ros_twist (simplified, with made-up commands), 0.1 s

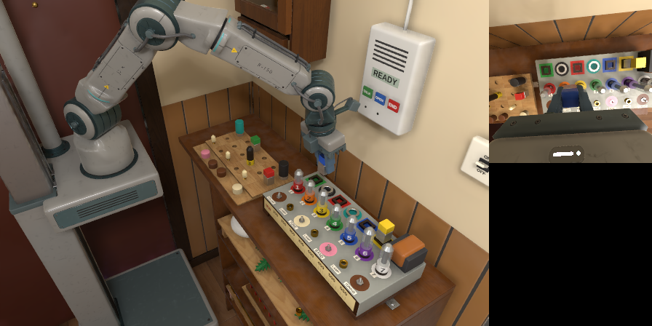R 539 -387 197, 21 1 -98, 2 -100 -1, 25. Base. Camera 39 -954 776, 34 71 -61, 88 -46 -5

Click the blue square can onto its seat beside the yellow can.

twist: {linear: {x: 0.094, y: -0.258, z: -0.072}, angular: {x: 0.00, y: 0.00, z: 0.00}}
gripper: {position: 0.000}
cmd_vel: {linear: {x: 0.000, y: 0.000}, angular: {z: 0.00}}
